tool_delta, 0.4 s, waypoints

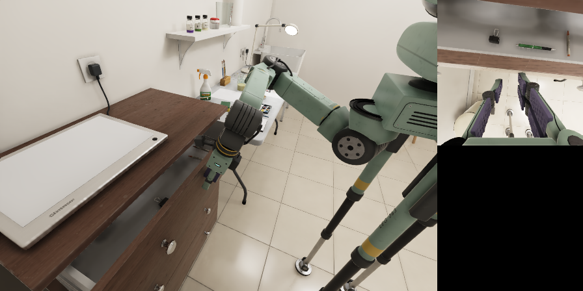R -10 441 428, -30 94 14, 34 -4 94, 30. Camera 566, 3 59 81, 100 -4 0

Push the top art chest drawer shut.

R567507521499513499501
